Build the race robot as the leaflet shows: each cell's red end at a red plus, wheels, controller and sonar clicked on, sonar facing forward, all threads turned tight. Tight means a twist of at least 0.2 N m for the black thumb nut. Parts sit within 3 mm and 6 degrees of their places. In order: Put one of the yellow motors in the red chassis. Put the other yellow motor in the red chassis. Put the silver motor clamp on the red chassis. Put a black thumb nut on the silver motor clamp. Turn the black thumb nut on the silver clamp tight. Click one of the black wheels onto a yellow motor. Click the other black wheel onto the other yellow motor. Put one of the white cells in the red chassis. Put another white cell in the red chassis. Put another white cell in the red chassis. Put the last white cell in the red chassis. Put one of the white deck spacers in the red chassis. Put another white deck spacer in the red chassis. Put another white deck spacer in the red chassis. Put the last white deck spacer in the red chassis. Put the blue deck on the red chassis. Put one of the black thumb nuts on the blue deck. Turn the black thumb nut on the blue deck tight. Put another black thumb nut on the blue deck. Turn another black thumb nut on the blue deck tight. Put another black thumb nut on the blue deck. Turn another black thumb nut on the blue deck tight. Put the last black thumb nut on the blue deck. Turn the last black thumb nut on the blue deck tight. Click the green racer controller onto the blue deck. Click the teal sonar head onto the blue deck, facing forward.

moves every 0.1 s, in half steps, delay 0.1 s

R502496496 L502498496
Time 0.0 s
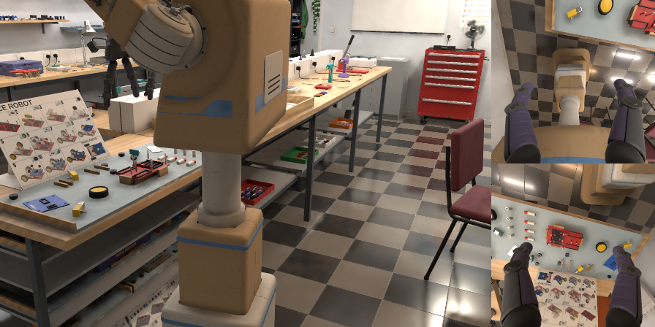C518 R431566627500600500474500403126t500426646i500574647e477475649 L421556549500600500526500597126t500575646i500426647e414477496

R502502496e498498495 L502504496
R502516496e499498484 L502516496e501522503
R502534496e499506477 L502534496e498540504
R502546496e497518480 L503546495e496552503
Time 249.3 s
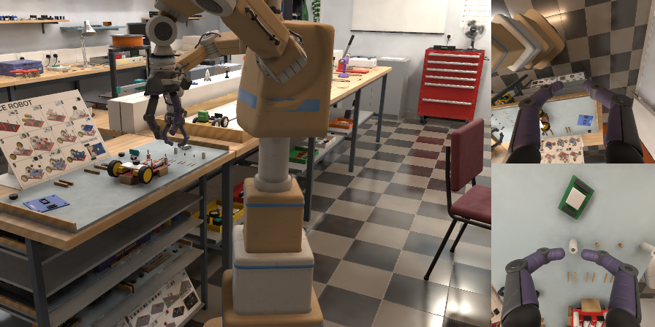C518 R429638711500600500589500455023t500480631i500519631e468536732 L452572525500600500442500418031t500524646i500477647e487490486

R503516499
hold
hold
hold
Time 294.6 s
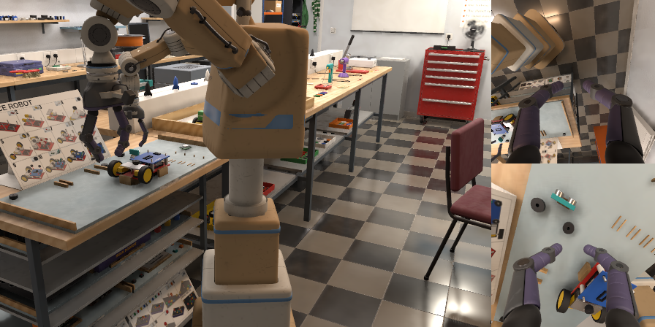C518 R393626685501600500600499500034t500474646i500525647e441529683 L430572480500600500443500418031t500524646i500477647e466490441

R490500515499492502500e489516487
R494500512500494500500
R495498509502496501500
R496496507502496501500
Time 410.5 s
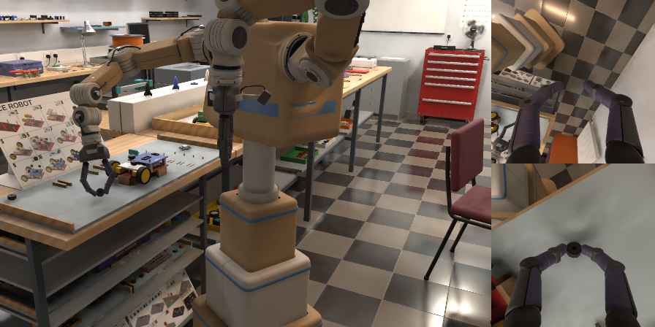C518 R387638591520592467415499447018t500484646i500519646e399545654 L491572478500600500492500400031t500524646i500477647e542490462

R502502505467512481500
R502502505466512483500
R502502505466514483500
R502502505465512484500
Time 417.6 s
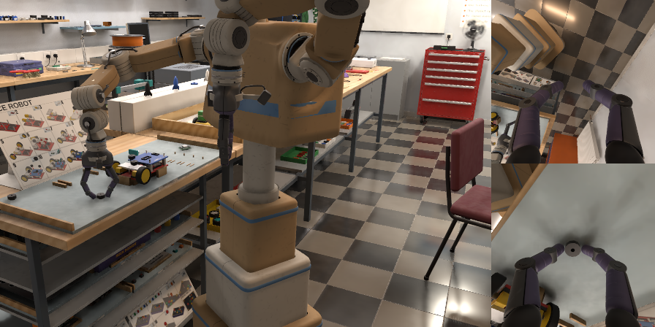C518 R387641591499600500405499468024t500479646i500520646e398547637 L491572478500600500492500400031t500524646i500477647e541490462

Rt500504500i500495500
Rt500501500i500497499
Rt500506498i500490496
Rt500511496i500483493
R502496501t500512495i500482493
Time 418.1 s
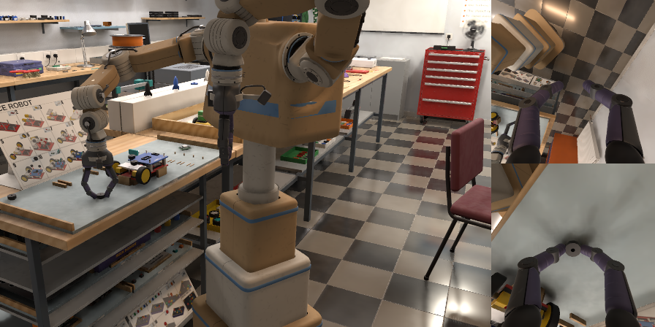C518 R387641591499600500405500468020t500481646i500517646e398546637 L491572478500600500492500400031t500524646i500477647e541490462

R502482501t500513495i500482493
R502462501
R503446504
R506436505e493460510
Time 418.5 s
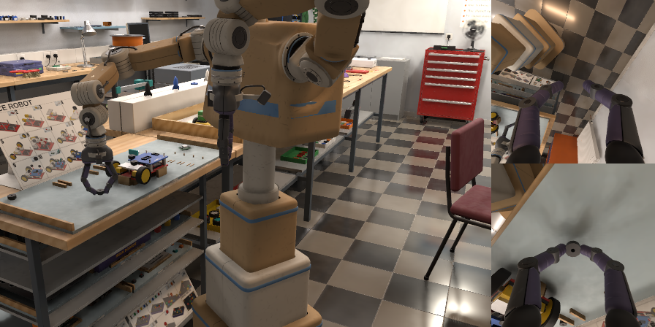C518 R387636591499600500405499468018t500482645i500517646e397545638 L491572478500600500492500400031t500524646i500477647e541490462

R510428512e491444509
R514428516e494436517
R516438517e494442511
R513454514e497454505
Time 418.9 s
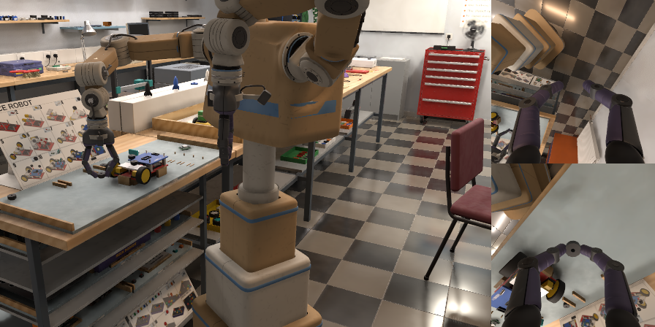C518 R389623593499600499405499468018t500482645i500517646e396535642 L491572478500600500492500400031t500524646i500477647e541490462

R508472506e498472499
hold
R504496502
hold
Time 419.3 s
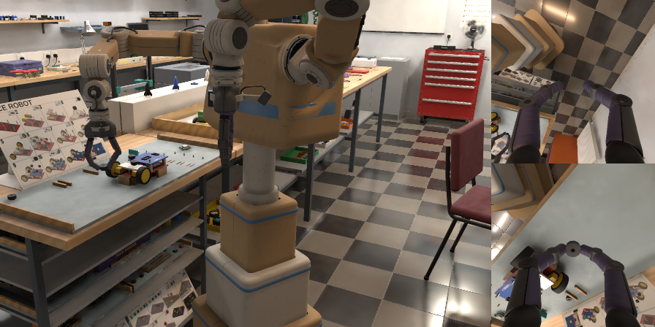C518 R390618594499600500405499468018t500482645i500517646e395528643 L491572478500600500492500400031t500524646i500477647e542490462

hold
B494496500
B483489500
B470481500
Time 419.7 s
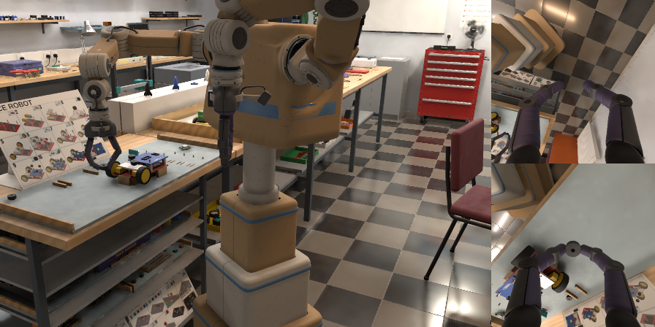C518 R391618595500600500405500468018t500482645i500517646e396528644 L491573479500600500492500400031t500524646i500477647e542490463

B459474500
B452470499
B450469499
B454471499
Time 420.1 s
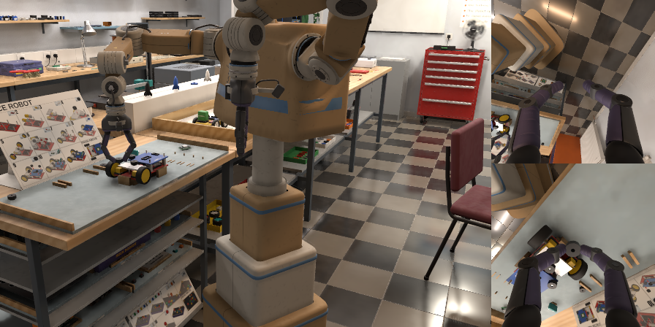C518 R399618615499600500405499468018t500482645i500517646e403528661 L500572498499600500491500400031t500524646i500477647e550490479

B463477500
B474484500
R500498496500500500500 B488492500
hold
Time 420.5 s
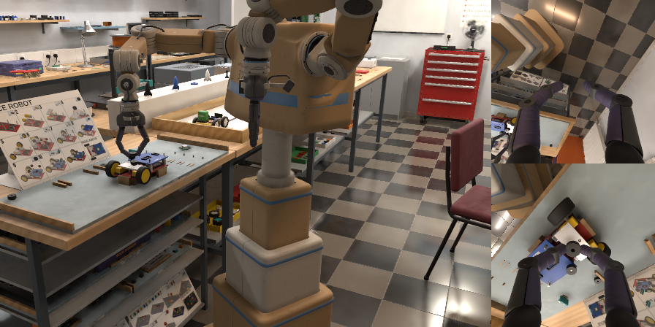C518 R406618629499600500405499468018t500482645i500517646e410528676 L506572513500600500491500400031t500524646i500477647e556490495

hold
hold
R506496505
hold
